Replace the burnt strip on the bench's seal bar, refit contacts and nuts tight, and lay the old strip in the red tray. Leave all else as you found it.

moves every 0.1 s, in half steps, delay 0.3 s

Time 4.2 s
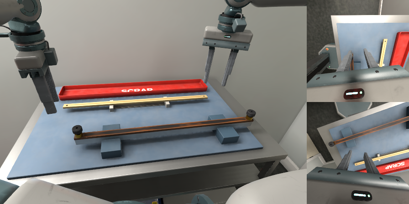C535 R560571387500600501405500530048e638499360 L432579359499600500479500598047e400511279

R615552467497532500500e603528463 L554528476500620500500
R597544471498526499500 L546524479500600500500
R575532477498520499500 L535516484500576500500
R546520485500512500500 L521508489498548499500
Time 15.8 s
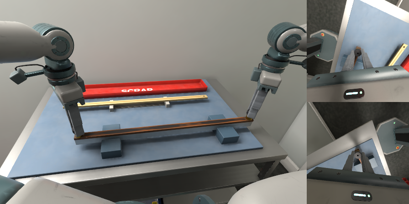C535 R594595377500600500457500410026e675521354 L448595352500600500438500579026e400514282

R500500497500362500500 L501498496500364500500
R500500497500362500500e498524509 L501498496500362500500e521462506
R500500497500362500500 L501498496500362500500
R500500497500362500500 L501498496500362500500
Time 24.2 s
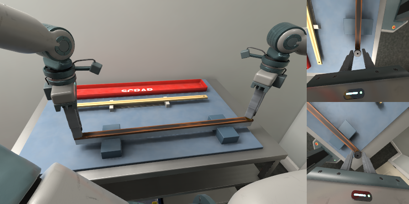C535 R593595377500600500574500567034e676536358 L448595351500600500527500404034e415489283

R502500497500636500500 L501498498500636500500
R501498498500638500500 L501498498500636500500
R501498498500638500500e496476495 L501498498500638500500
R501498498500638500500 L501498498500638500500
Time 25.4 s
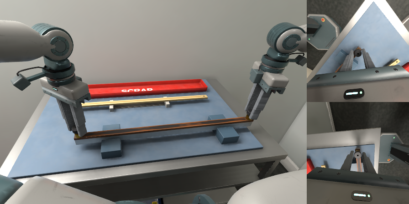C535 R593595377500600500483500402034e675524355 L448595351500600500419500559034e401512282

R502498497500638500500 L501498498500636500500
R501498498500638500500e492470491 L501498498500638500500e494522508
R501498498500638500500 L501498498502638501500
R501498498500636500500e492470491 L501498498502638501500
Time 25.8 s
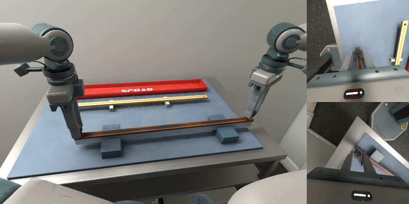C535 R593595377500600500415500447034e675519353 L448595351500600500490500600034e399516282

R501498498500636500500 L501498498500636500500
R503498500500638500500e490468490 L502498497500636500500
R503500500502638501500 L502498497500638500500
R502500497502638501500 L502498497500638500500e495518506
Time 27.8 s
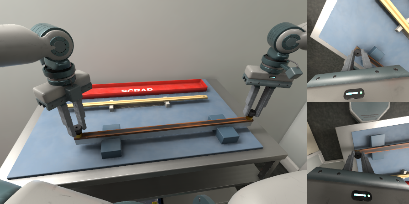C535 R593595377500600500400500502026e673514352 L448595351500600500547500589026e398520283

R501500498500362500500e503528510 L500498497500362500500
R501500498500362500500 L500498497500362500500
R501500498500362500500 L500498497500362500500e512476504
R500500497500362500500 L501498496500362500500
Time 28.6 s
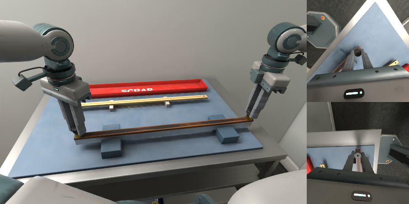C535 R594595377500600500508500400026e676524355 L448595352500600501407500537026e401512282

R500500497500362500500 L501498496500362500500
R500500497500362500500 L504498495500362500500
R500500497500362500500e500522507 L504498495501364498500
R500500497500362500500 L504498495501362498500
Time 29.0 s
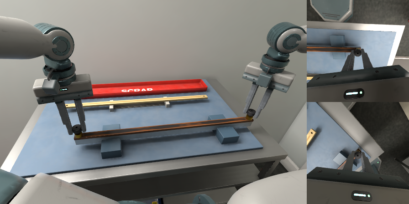C535 R593595377500600500579500439026e676529356 L447595352499600500410500456026e404506282

R500500497500362500500 L504498495501362498500
R501500496500362500500e500524507 L504500495501362498500
R501500496500370500500 L502500497501370498500
R501500496500410500500 L502500497500410500500
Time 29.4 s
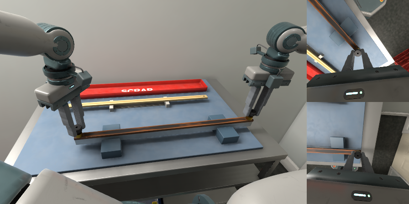C535 R593595377500600500598500518026e676532357 L447595352500600500472500404026e408498282

R501500496500454500500 L502500497500454500500
hold
hold
hold
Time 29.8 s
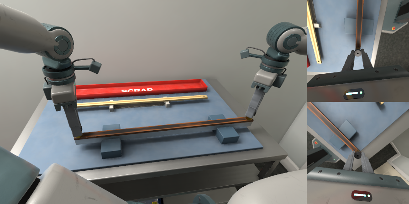C535 R593595377500600500565500576026e676536358 L447595351500600500539500408026e415490283

R502500497499502502510 L504500498500502500510
R502500497499512502509 L504500498500512500509
R502500497500550500500e500488497 L504498498500550500500
R501500498500592500500 L501498498500592500500
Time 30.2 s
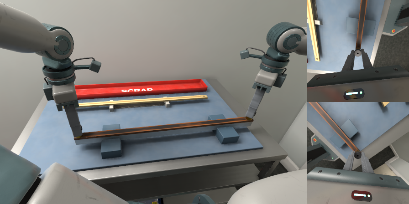C535 R593595377500600500562500578026e676536358 L447595351500600500542500409026e415489283

R500498497500622500500 L500498497500622500500
R500498497500634500500e498480496 L498498499500634500500
R501498498500638500500 L501498498500638500500
R501498498500638500500 L501498498500638500500
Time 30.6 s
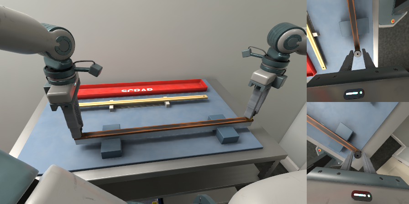C535 R594595377500600500585500552035e676535358 L448595351500600500509500400035e413492283

R501498498500638500500e498480496 L501498498500638500500
R501498498500638500500 L501498498500636500500
R501498498500638500500e496476495 L501498498500636500500
R501500498500636500500 L501498498500636500500
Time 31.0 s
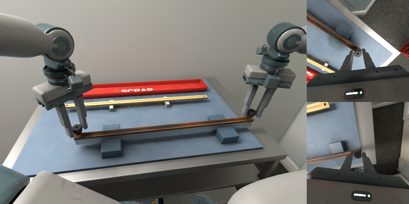C535 R593595377500600500598500482035e676532357 L448595351500600500440500420035e406501282

R501498498500636500500e495472494 L502498497500638500500
R501498498500636500500 L502498497500638500500
R502498497500638500500 L501498498500638500500
R502500497500638500500e495476494 L500498497500636500500e488530506
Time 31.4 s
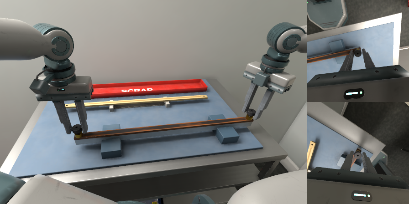C535 R593595377500600500544500410035e676527356 L448595352500600500400500501035e402508282

R501498498500638500500 L501498498500636500500
R501498498500638500500 L501498498502636501500
R501498498500638500500e493472492 L501498498502638501500
R502500497500636500500 L501498498500638500500
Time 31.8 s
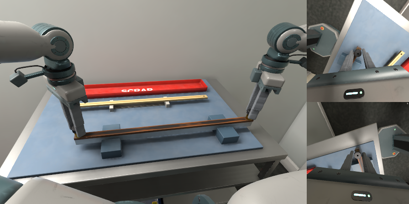C535 R593595377500600500463500407035e675523354 L448595351500600500434500575035e400513282

R501498498500636500500 L501498498500638500500
R501498498500636500500e493472492 L501498498500636500500e492522507
R501498498500638500500 L501498498500636500500
R502498497500638500500e489468492 L502498497500638500500
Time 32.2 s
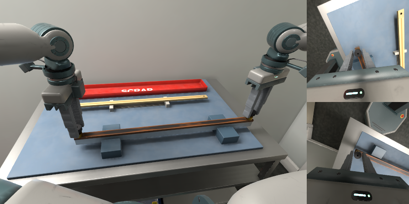C535 R593595377500600500406500466035e674518353 L448595351500600500511500599035e399518283

R501498498500638500500 L502498497500638500500
R503498500502636501500e488466489 L502498497500638500500
R503498500502636501500 L501498498500636500500
R501498498502630501500 L501498498500630500500
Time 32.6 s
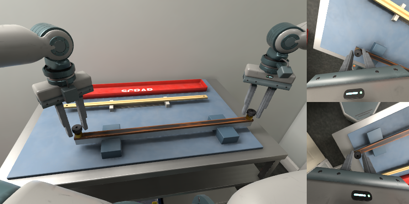C535 R593595377500600500412500547035e673513351 L448595351500600500581500558035e397521283

R502498497500592500500 L501498498500590500500
R501500498500546500465 L501498498500546500465
hold
R501500498500492500500 L501498498500492500500e498506503
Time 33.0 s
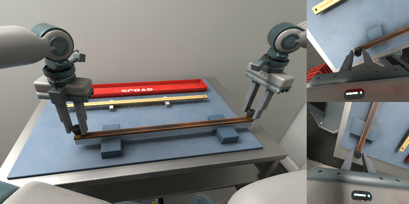C535 R593595377500600500472500596035e671507349 L448595351500600500598500482035e397523284

R501500498500450500500e504510505 L501498498500452500500e500502503
R501500498500408500500 L501498498500408500500
R501500498499378502500 L501498498500376500500
R501500498499366502500e513536512 L501498498502366501500
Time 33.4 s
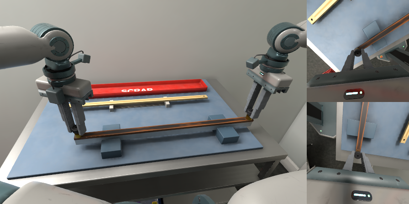C535 R593595377500600500482500598026e671506349 L448595351500600500596500472026e397524284

R501500498500362500500 L501498498502364501500e504486501
R501500498500362500500 L501498498500362500500
R501500498500362500500 L501498498500362500500
R501500498500362500500e507534510 L501498498502362501500e506484502
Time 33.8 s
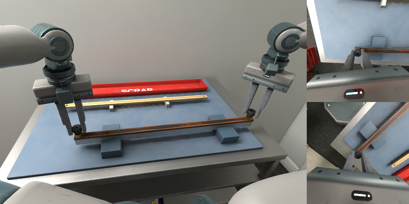C535 R593595377500600500420500561026e672510351 L448595351500600500590500544026e397522283

R501500498500362500500 L501498498502362501500
R501500498500364500500e506528509 L500498497500362500500
R501500498500364500500 L500498497500364500500
R501500498500362500500 L500498497500364500500
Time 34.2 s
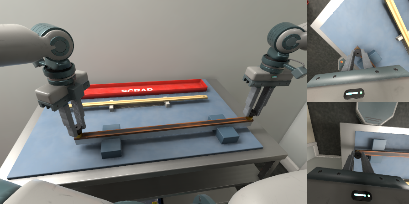C535 R593595377500600500402500481026e674516352 L448595352500600500527500596026e398519283

R501500498500362500500e503528510 L500498497500362500500e510476503
R501500498500362500500 L500498497500362500500
R500500497500362500500 L501498496500362500500
R500500497500362500500e501526508 L501498496500362500500
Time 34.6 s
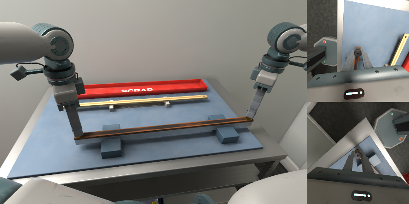C535 R593595377500600500448500415026e675521354 L448595352500600500447500585026e399516282

R500500497500364500500 L501498496500362500500
R500500497500364500500 L501498496500364500500e518468503
R500500497500362500500 L501498496500364500500
R500500497500362500500e498522509 L501498496500364500500
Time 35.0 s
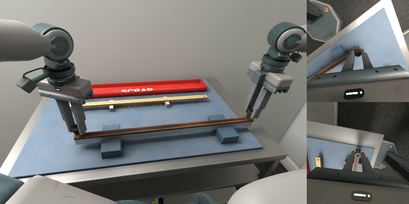C535 R593595377500600500529500404026e676526355 L448595352500600500401500517026e401511282

R500500497500362500500 L502498497500362500500
R500500497500362500500 L504498495500362500500e527458508
R500500497500362500500 L504500495500362500500
R501500498500362500500e497524508 L502500497500362500500
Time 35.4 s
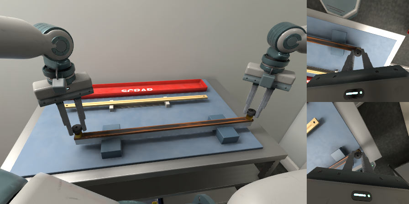C535 R593595377500600500590500457026e676530356 L447595352500600500421500439026e404505281

R502500497500364500500 L502500497500362500500
R502500497500370500500e499516504 L502498497500370500500
R501496498500410500500 L502494497501410498500
R501492498500454500500 L502490497501454498500
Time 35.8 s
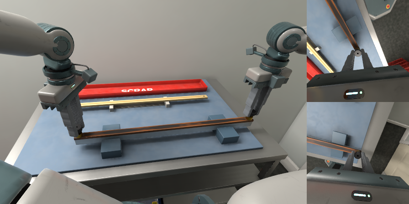C535 R593595377500600500592500538026e676534358 L447595352499600500493500400026e409497282

hold
hold
R501496498 L501496498
hold
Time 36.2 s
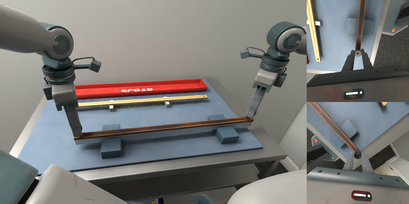C535 R593595377500600500563500578026e676536358 L448595351500600500542500409026e414490282

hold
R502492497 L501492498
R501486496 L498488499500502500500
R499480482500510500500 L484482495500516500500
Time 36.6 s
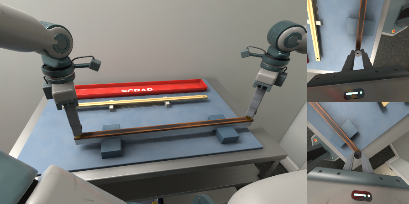C535 R593594377500600500563500578026e676535358 L448594351500600500542500409026e414490282

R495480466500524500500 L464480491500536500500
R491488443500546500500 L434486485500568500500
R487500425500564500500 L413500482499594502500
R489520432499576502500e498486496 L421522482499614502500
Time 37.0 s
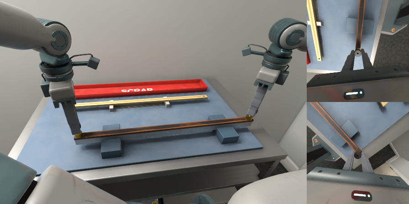C535 R593592376500600500565500576026e676534358 L446592351500600500537500407026e414490281

R492540451499582502500 L444540488500624503500
R499558474497586500500 L472556494500628503500
R501568488497586500500 L490566497500628503500
R504572495500586500500 L498570499499626502500
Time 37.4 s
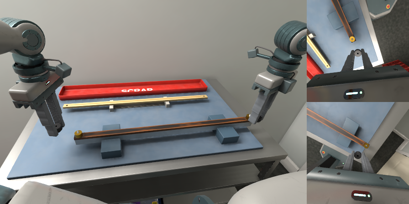C535 R591593364500600501589500546026e675531357 L433593349501600500481500402026e404503272

R501568498500582500500e500526507 L501568498500620500500
R501556498502568501500 L502556497500600500500
R501542498500550500500 L502540497502576501500
R502524497500532500500 L502524497502548501500
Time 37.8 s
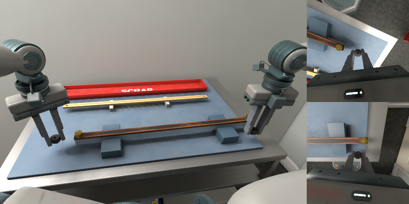C535 R591603362500600499600500502026e675534358 L430604349500600500423500436026e398516273

R502512497500518500500 L501512498502526501500
R501506498 L501504498500512500500
hold
hold
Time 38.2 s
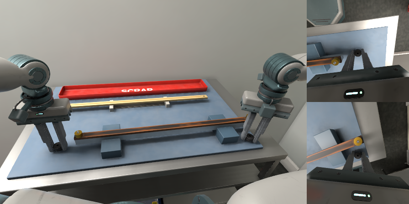C535 R591612362500600499594500466026e675538359 L430612348500600500401500484026e395522274

hold
R501500498502500501511 L501500498500500500512
hold
hold
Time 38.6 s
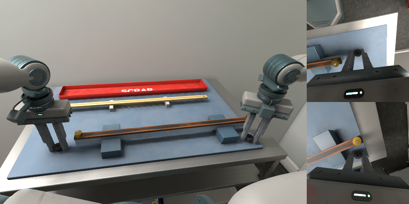C535 R591612362500600500593500464026e675538359 L430613348500600500401500487026e395522274

R503498500500500500500
R503494500500502500500 L502492497500502500500
R501478498500508500500 L502476497500512500500
R501456498500518500500 L501456498500526500500
R501428498500530500500 L501428498500544500500
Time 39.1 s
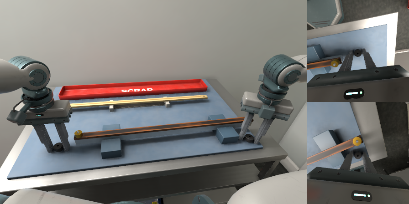C535 R591613362500600500593500464037e675538359 L430613349500600500401500487038e395523274

R503408500500542500500 L506408499500562500500
R506408509500556500500e499438482 L517406501500582500500
R506422522500566500506e501446483 L532420501500598500506
R508450536500574500500e498464489 L546448505500610500500
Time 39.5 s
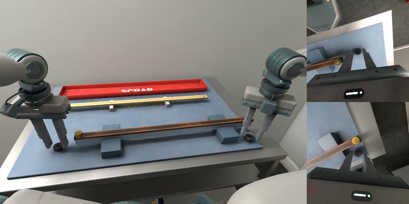C535 R591606363500600500590500456037e675534358 L430607348500600500400500500038e396521273

R509476544500576500500e499482494 L556474510500614500500
R511492548500574500500e500490497 L561492509500612500500
R511498548500570500500e498494499 L561496509500606500500
R508498539500558500500 L551498506500586500500
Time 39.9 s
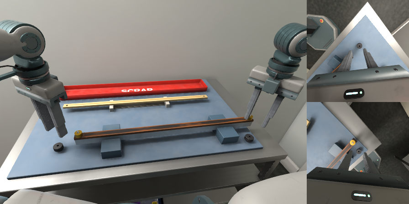C535 R591592366500600500567500426043e676525355 L435593349500600500415500553044e397516273

R507500528500542500500 L538498503500564500500
R505500516500526500500 L523498503501540498500
R504498508503516500500 L513498500501522498500
L507498500501510498500
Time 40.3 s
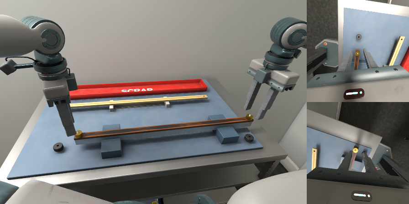C535 R593592374500600500530500405043e675523354 L445592351500600500464500593044e400512280

L504498498
R501500498500500500500
hold
hold
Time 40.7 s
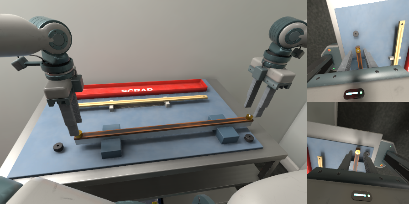C535 R593592377500600500517500401043e675523354 L447592351500600500482500598044e401512281

R501512498 L501510498
R501526498 L501524498
R502534497 L501532498
R501532498 L501532498
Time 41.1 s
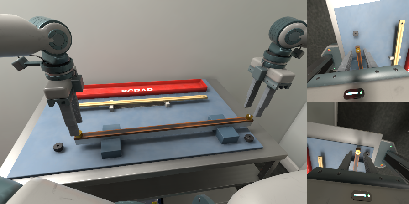C535 R593592377500600500517500401043e675523354 L448592351500600500483500598044e401512281

R501524498 L502522497
R502514497 L502512497
R502506497 L501504498
hold
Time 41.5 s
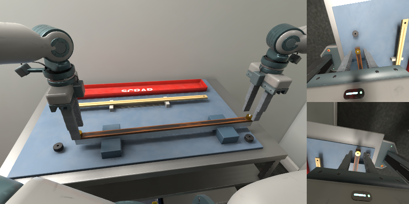C535 R593597377500600500517500401043e675526355 L448597352500600500483500598044e400513282

hold
R501498498500500500460 L501498498500500500460
R501498498500500500460 L500498497500500500460
R501498498500500500460 L500498497500500500460
